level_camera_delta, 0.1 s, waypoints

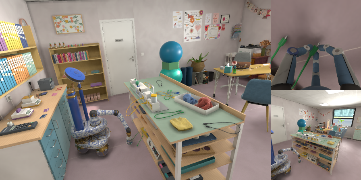R -221 1606 1838, 0 100 0, -85 0 53, 16, tips 0 -18 147, 14 9 146, -12 7 146. Base. Camera 1660, -3 36 93, 100 8 0

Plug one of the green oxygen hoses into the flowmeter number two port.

R480502446500450501484t500509496i495492496m500496499 B500500500
